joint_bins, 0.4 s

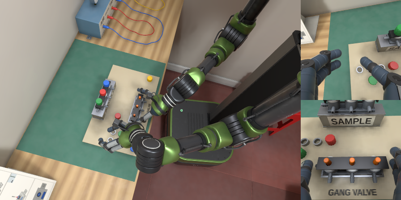R joints -52 2 92 -17 -38 137, 503 132 49, 74 -13 -66, -13 -99 5, 126, tips 0 -80 143, 12 78 144, -12 79 144. L joints 22 6 105 50 -100 42, 601 293 136, 72 -9 -69, -31 -93 -20, 35, tips 0 26 146, 12 -25 147, -12 -26 147. Torso joints 666. Camera 519 484 880, -8 -42 -90, -99 -6 11

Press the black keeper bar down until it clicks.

130 126 142 140 117 111 255 128 128 128 128 128 128 128 128 128 128 128 128 128 128 128 70 128 128 128 128 128 128 128 128 128 128
